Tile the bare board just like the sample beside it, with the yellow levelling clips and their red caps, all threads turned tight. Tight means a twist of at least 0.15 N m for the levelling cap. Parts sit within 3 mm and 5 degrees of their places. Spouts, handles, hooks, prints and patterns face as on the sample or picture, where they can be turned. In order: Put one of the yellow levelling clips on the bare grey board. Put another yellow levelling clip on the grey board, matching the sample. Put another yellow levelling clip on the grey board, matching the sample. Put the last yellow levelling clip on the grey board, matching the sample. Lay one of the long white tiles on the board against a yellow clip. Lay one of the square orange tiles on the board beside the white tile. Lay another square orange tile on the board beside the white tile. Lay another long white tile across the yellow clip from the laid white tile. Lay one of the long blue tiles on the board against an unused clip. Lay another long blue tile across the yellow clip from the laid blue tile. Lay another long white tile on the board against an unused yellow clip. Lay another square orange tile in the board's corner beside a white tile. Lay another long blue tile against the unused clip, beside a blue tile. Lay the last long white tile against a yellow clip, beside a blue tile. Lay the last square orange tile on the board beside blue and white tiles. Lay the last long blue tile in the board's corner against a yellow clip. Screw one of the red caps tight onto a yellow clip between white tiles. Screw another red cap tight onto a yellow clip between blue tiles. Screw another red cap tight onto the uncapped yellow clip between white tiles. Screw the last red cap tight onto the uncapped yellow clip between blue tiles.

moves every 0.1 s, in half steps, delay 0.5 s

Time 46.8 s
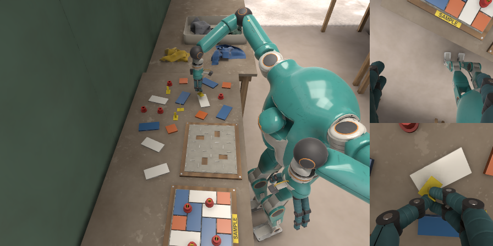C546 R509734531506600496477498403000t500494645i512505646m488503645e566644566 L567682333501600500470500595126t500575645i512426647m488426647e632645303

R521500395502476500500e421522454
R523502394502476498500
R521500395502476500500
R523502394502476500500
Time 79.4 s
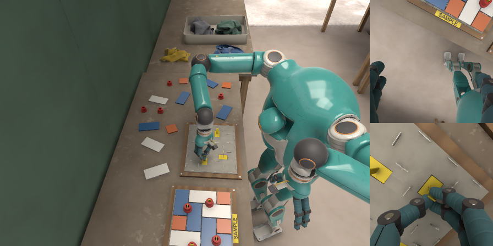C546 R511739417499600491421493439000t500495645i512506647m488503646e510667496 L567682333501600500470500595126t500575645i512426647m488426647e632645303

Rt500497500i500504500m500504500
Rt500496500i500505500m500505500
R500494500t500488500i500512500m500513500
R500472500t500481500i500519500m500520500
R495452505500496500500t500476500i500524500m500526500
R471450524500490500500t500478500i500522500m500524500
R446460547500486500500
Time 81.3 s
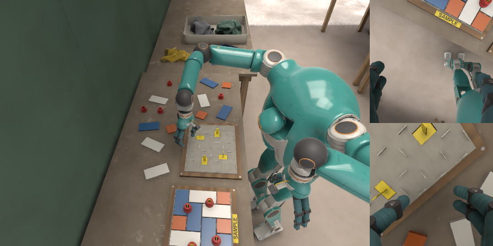C546 R491728433500600490432493427062t500460646i512539647m488539647e512661511 L567682333501600500470500595126t500575645i512426647m488426647e632645303

B529513498
B539517498
B540517498
B531513499
B515506500
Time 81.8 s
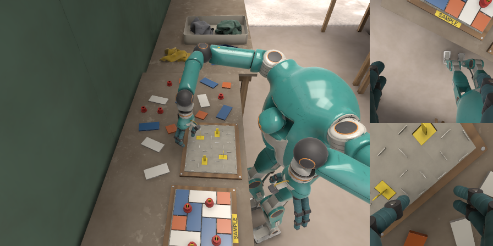C546 R491728433500600491432493427062t500460646i512539647m488539647e511661510 L567681333501600500470500595126t500575645i512426647m488426647e631645302

hold
hold
hold
hold
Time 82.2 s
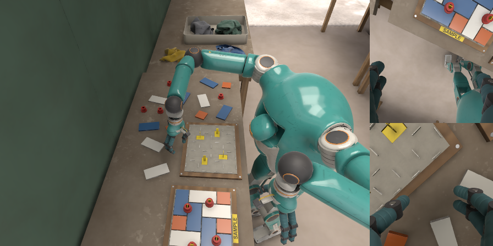C546 R479729423500600491431494428062t500460646i512539646m488539647e500661500 L553682321501600500470500595126t500575645i512426647m488426647e619645292

hold
hold
hold
R480500519502496500500
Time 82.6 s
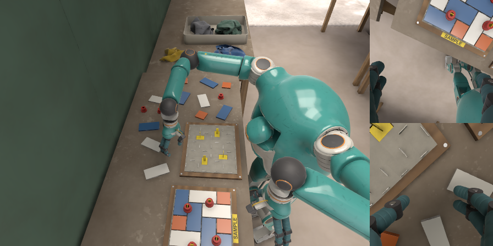C546 R476728421500600490431493428062t500460646i512539646m488539647e497661498 L551681320500600500470500595126t500575645i512426647m488426647e615645289

R454502536504490499500
R434502553504486499500
R424500565504486501500
R420506567506484501500
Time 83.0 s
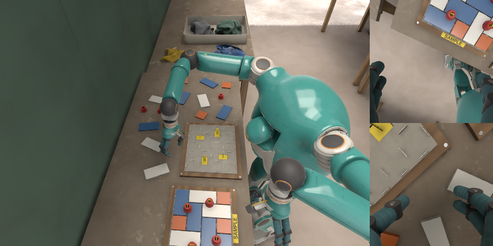C546 R476728421500600491431493428062t500460646i512539646m488539647e497661498 L551682319501600500470500595126t500575645i512426647m488426647e616645289

R420516565506482501500
R433538555506484501500
R449554541504486503500e497522492
R471556524504488503500
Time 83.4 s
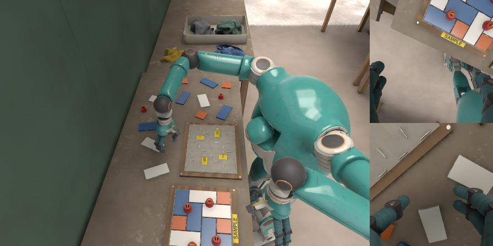C546 R467728428501600493436495423062t500460646i512539646m488539647e497662500 L551682319501600500470500595126t500575645i512426647m488426647e616645289

R487548510504492501500
R496530503502496502500
hold
hold
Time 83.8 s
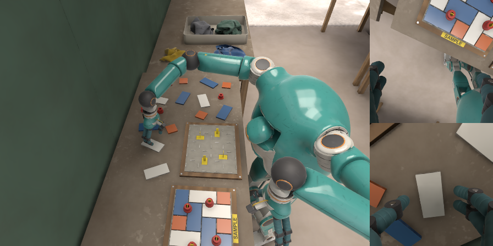C546 R451732441501600497446498416062t500460646i512539647m488539647e497665501 L551682319501600500470500595126t500575645i512426647m488426647e616645289

hold
R500510498498500498500
R498520498
R496526499
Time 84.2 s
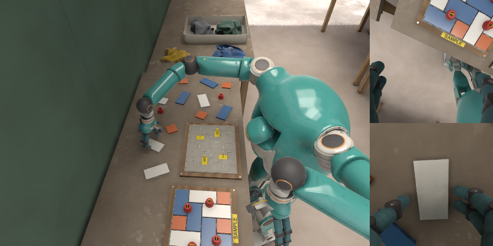C546 R447743444500600499451499413062t500460646i512539647m488539647e497670499 L551682319501600500470500595126t500575645i512426647m488426647e616645289

R496524499
R500522500
R502514500
R500506500
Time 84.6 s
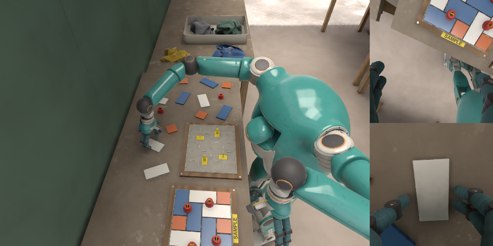C546 R447744444500600498451499413062t500460646i512539646m488539647e497670499 L551682319501600500470500595126t500575645i512426647m488426647e616645289

hold
hold
Rt500505500i500495500m500495500
hold
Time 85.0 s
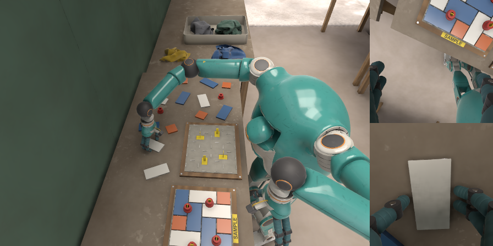C546 R446749444500600498451499413062t500460646i512539646m488539647e497673498 L551682319501600500470500595126t500575645i512426647m488426647e616645289

Ri500495500
Rt500505500i500495500m500495500
Rt500505500i500495500m500495500
Rt500505500i500499500m500495500
Rt500501500i500501500m500495500
Rt500501500i500499500m500499500
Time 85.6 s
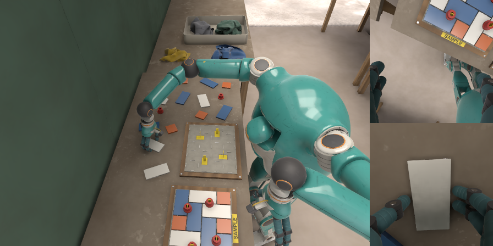C546 R446749444500600498451498413058t500461646i512537647m488537647e497673498 L551682319501600500470500595126t500575645i512426647m488426647e616645289

Rt500505499i500496499m500497499
Rt500509498i500493499m500495499
Rt500511498i500493499m500493499
hold
Ri500493499m500493499
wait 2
R504486499500498500500
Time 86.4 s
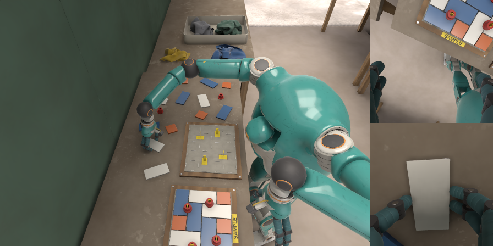C546 R446749444500600498451499413051t500465645i512533646m488533646e497673498 L551682319501600500470500595126t500575645i512426647m488426647e616645289

R514470496500496500500
R537462487500490500500 L500500500
R564468479500486500500
R585478471500482500500e507474525
R596486467500480500500e507476519
R604494464500478500500
R606498464500478498500
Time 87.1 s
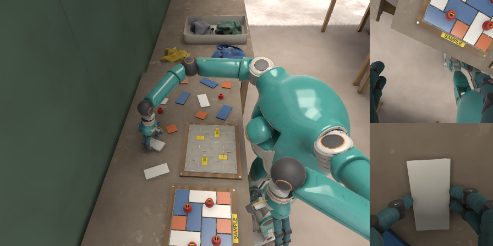C546 R448745444500600498453499412050t500465645i512533646m488533646e497672499 L551682319501600500470500595126t500575645i512426647m488426647e616645289

R604500464502478498500
R602500466502480500500
R596500467500480500500
R587500470500482500500e493498477
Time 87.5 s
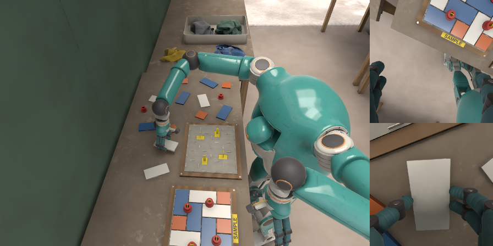C546 R467741437499600499466498406050t500465645i512533646m488533646e498666504 L551682319501600500470500595126t500575645i512426647m488426647e616645289

R571500476500486500500e493496475
R554500481500490498500
R529500490500494498500
hold
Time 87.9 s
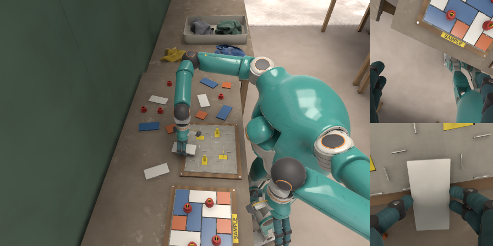C546 R490740430499600499482499402050t500465645i512533646m488533646e498666504 L551682319501600500470500595126t500575645i512426647m488426647e616645289

hold
hold
R501504494500500498500
R505508489
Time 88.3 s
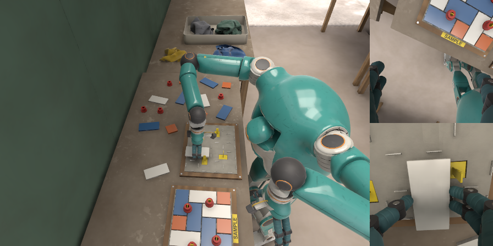C546 R504740425499600499491499400050t500465645i512533646m488533646e497666499 L551682319501600500470500595126t500575645i512426647m488426647e615645289

R503512492500500498500
R499514496
R500512498
R502508500
R502506500
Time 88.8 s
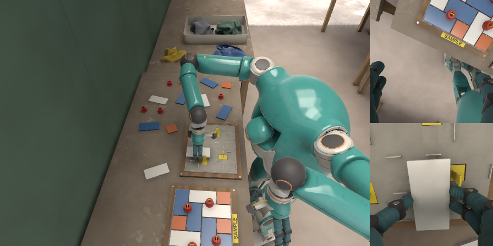C546 R505741425500600499492499400050t500465645i512533646m488533646e497666498 L551682319501600500470500595126t500575645i512426647m488426647e616645289

hold
hold
hold
Rt500505500i500496500m500496500
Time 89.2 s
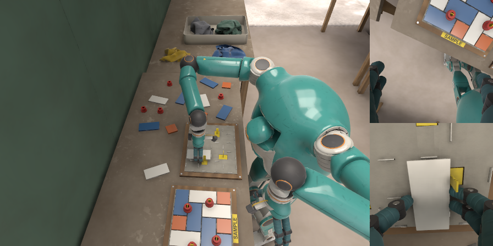C546 R505743423501600499492499400050t500465645i512533646m488533646e496668497 L551682319501600500470500595126t500575645i512426647m488426647e616645289

Rt500501500i500499500m500499500
R500498500t500499500i500501500m500501500
Rt500497500i500503500m500503500
R500494500t500496500i500504500m500504500
R500486500t500494500i500507500m500507500
R500466500
R500444500
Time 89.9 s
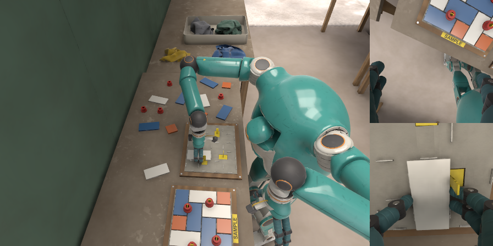C546 R505744423501600499492499400051t500465646i512533647m488533647e496669497 L551682319501600500470500595126t500575645i512426647m488426647e616645289

R497424510i500502500m500502500
R496414527
R494436559
R488470592e539470594
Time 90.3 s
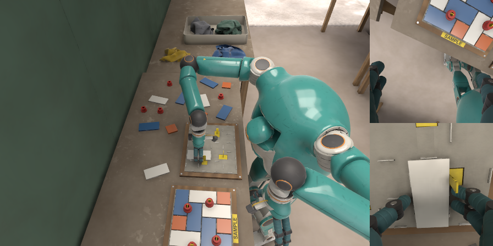C546 R505743423501600499492499400060t500460646i512537647m488537647e496668497 L551682319501600500470500595126t500575645i512426647m488426647e616645289

R487492611500498498500e553476608
R487498613
R487502611
R485500611
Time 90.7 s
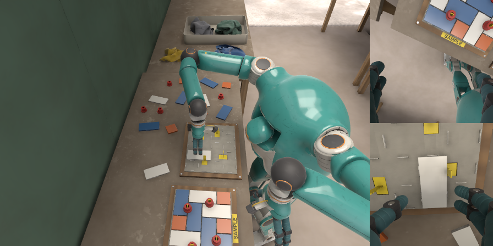C546 R505727426500600499492499400066t500458646i512541647m488541647e498659501 L551682319501600500470500595126t500575645i512426647m488426647e616645289

R485500611502498500500
R487500613
R487500613500498500500
R485500611
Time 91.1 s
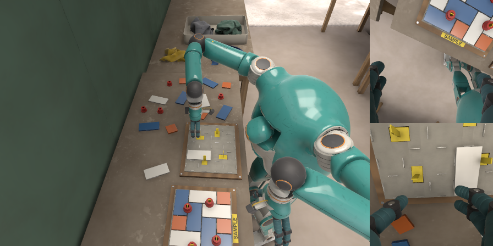C546 R502723448501600498493498400066t500458646i512541647m488541647e509654523 L551682320501600500470500595126t500575645i512426647m488426647e616645289

R485500611
R485500611502498500500
R487500613
R487500611
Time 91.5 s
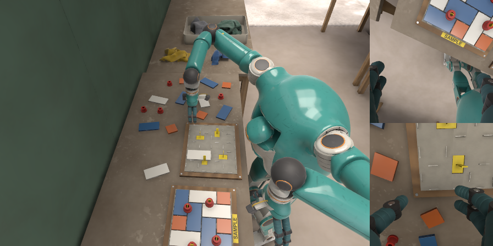C546 R499724472501600499494499400066t500458646i512541647m488541647e526651541 L551682319501600500470500595126t500575645i512426647m488426647e616645289

R487500611500498500500
R485500611
R485502613e535496507
R487502611502498502500
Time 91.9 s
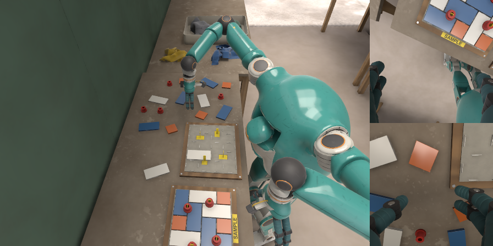C546 R495724497501600499495499400066t500458646i512541647m488541647e544646551 L551682319501600500470500595126t500575645i512426647m488426647e616645289

R487500611
R487500611
R485508611500498500500
R484514609
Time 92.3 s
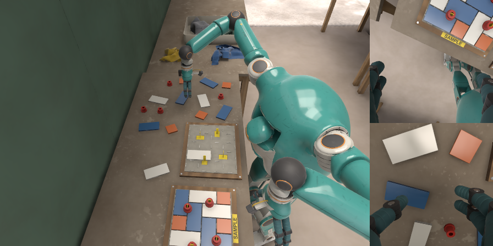C546 R492724521501600498496498400066t500458646i512541647m488541647e555642553 L551682319501600500470500595126t500575645i512426647m488426647e616645289

R486524607
R487536601502498500500
R489552584
R490562564502498502500
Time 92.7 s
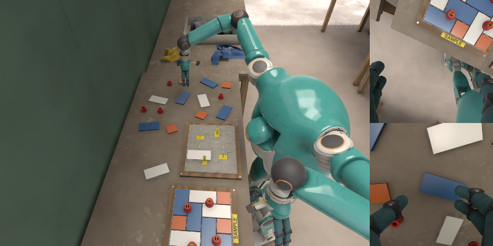C546 R488724545500600499497499400066t500458646i512541647m488541647e559642554 L551682319501600500470500595126t500575645i512426647m488426647e616645289

R493562539
R498552518
R501530506
hold
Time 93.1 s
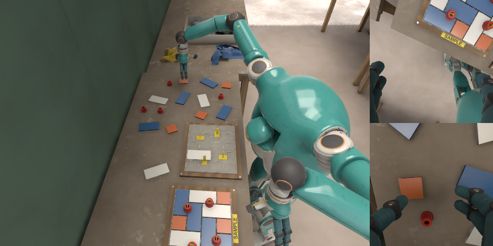C546 R485729569501600498498498400066t500458646i512541647m488541647e553645554 L551682319501600500470500595126t500575645i512426647m488426647e616645289

hold
hold
R494510497500498498500t500501500i500499500m500499500
R487520496499498496500t500504500i500497500m500497500
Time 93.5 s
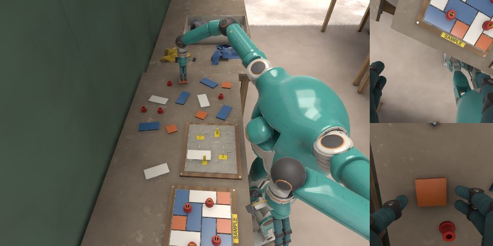C546 R484742578500600499499499400066t500458646i512541647m488541647e546650553 L551682319501600500470500595126t500575645i512426647m488426647e615645289

R490526497t500501500i500499500m500499500
R496524501t500504500i500497500m500497500
R500518500t500499500i500501500m500499500
R500512500t500499500i500501500m500501500
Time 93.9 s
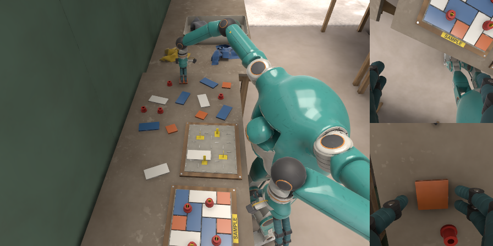C546 R484743578500600499499499400066t500458646i512541647m488541647e545651552 L551682319501600500470500595126t500575645i512426647m488426647e615645289

R500506500t500499500i500501500m500501500
Rt500499500
hold
hold
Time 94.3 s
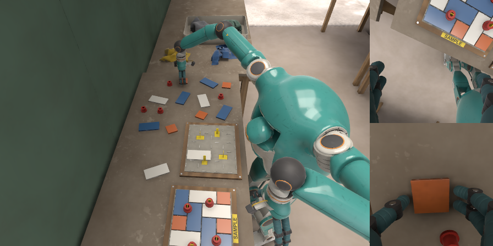C546 R482749578502600499499499400061t500461646i512539647m488539647e541654552 L551682319501600500470500595126t500575645i512426647m488426647e615645289

Rt500505500i500495500m500495500
hold
Ri500495500
Rt500505500i500495500m500495500
Rt500505500i500495500m500495500
Rt500505500i500495500
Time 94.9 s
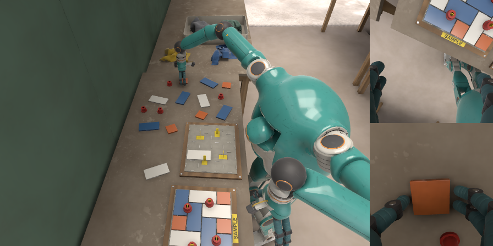C546 R482749578501600499499499400062t500460646i512540647m488539646e541654551 L551682319501600500470500595126t500575645i512426647m488426647e615645289

Rt500501500i500499500m500495500
Rm500500501
Rt500505499i500497499m500498500
Rt500508498i500494499m500496499
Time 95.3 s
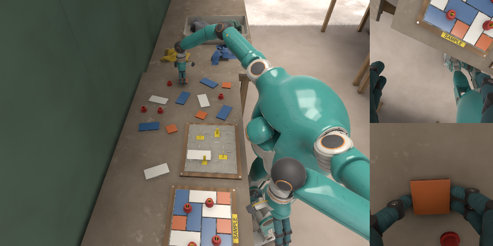C546 R482749578501600499499499400054t500464646i512534647m488535646e541654551 L551682319501600500470500595126t500575645i512426647m488426647e615645289

Rt500511498i500493499m500494499
hold
Ri500493499m500493499
Ri500492499
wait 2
R502488500502498498500
R501468496500494498500
R502446484500486500500
R506434467500480500500
R508436440500476500500
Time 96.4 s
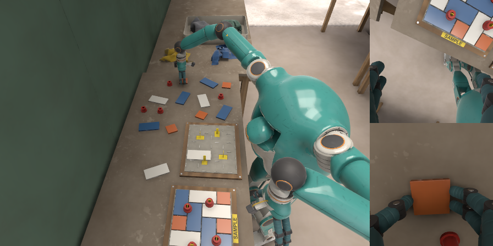C546 R482749578501600499499499400050t500466645i512533646m488533646e541654551 L551682319501600500470500595126t500575645i512426647m488426647e615645289

R509448418498472500500
R511462404498470500500
R513474397498470500500
R512486393498468500500
